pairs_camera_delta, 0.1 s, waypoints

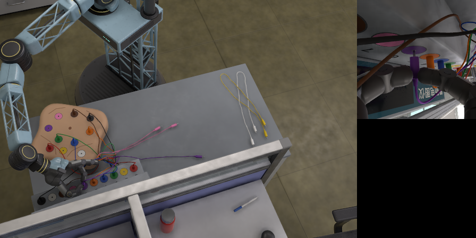R -395 268 1740, 70 45 55, 27 -89 38, 5, tips 0 -17 158, 30 95 176, 0 11 160, -30 95 176. Base. Camera 1811, 6 -48 -88

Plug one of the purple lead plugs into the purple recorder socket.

position x=-3 y=-1 z=+1 rotation rx=+0.0 ry=-0.6 rz=+0.4 grip=-5 thumb thumb_x=+0 thumb_y=+9 thumb_z=-5 index index_x=+0 index_y=+0 index_z=+0 middle middle_x=+0 middle_y=-11 middle_z=-7 ring ring_x=+0 ring_y=+0 ring_z=+0 | base forward=+0 left=+0 turn_left=+0.0
